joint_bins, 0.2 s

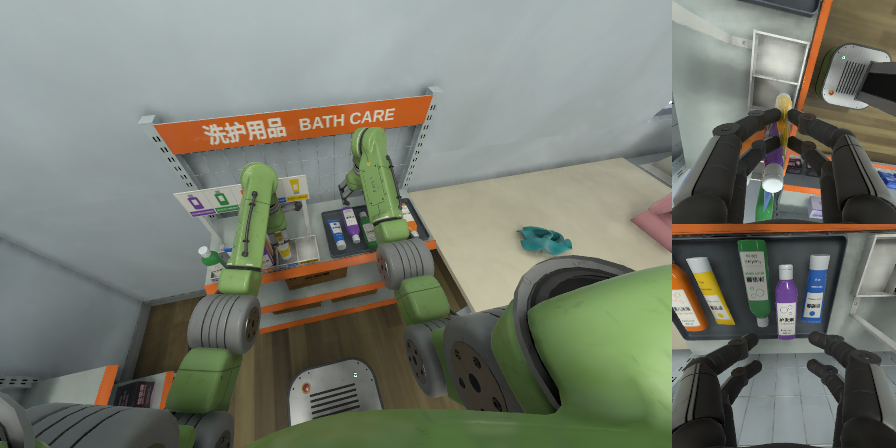R joints 1 11 62 41 134 128 43, 632 -204 190, 21 0 -98, -1 100 0, 55, tips 18 -36 147, 18 36 147, -18 36 147, -18 -36 147. L joints -15 -2 76 36 55 -142 80, 533 78 161, 0 0 -100, -99 -17 0, 5, tips 18 10 146, 18 -10 146, -18 -10 146, -18 11 146. Torso joints 800. Base. Camera 107 -16 775, 58 -13 -80, -21 -98 0

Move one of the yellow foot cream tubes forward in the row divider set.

128 128 128 128 128 128 128 112 128 128 128 128 128 128 128 128 128 128 128 128 128 129 129 127 129 127 129 0 128 128 128 128 128 128 128 128 128 128 128 128 128 128 128 128
